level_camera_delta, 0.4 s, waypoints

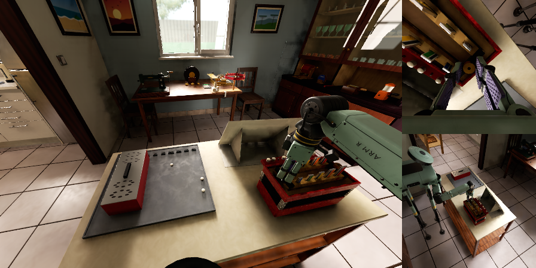R 308 392 313, 0 100 0, -61 0 -79, 29. Base. Camera 572, 0 58 82, 100 0 0

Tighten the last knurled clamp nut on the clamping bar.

R500500500500448499490 B500500500
